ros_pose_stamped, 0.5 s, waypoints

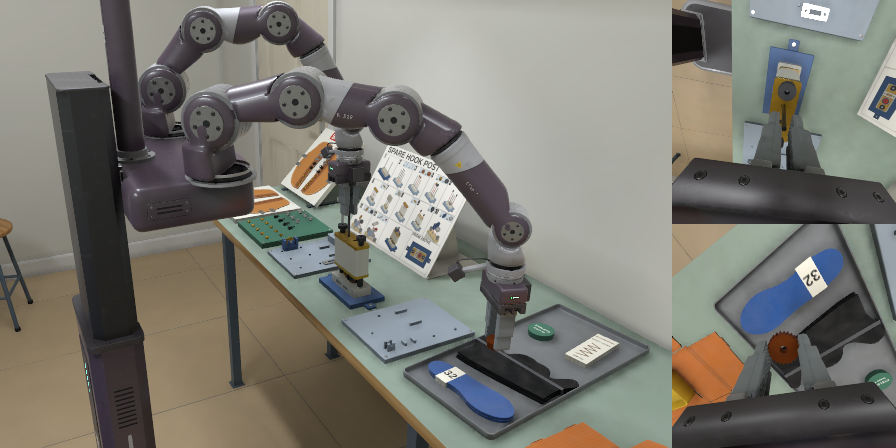R 466 -515 133, 0 1 -100, 34 94 1, 34. L 447 13 217, -4 -7 -100, 100 0 -4, 13. Base. Camera -273 -1250 742, 44 82 -36, 88 -47 1
right_pose: {position: {x: 0.4663, y: -0.5146, z: 0.1330}, orientation: {x: -0.174, y: -0.985, z: -0.003, w: 0.001}}
right_gripper: {position: 0.0341}
left_pose: {position: {x: 0.4474, y: 0.0134, z: 0.2174}, orientation: {x: 0.707, y: 0.706, z: -0.039, w: 0.011}}
left_gripper: {position: 0.0128}
base: {forward: 0.0000, left: 0.0000, turn_left: 0.000}

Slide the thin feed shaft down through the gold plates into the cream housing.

right_pose: {position: {x: 0.4664, y: -0.5148, z: 0.1331}, orientation: {x: -0.174, y: -0.985, z: -0.003, w: 0.001}}
right_gripper: {position: 0.0001}
left_pose: {position: {x: 0.4460, y: 0.0108, z: 0.2205}, orientation: {x: 0.708, y: 0.706, z: -0.022, w: 0.005}}
left_gripper: {position: 0.0005}
base: {forward: -0.0001, left: 0.0001, turn_left: 0.000}
